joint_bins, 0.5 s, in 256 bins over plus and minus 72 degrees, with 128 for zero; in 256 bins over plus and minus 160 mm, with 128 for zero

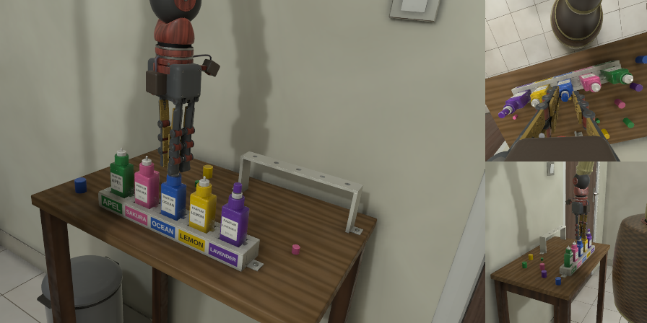R joints 13 16 44 98 0 21 165, 490 -102 152, 0 0 -100, -5 100 0, 28. Torso joints 403. Base. Camera 109 -671 433, 65 66 -38, 73 -68 9

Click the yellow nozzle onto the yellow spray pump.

127 125 125 128 128 134 125 54 128 128 128 128
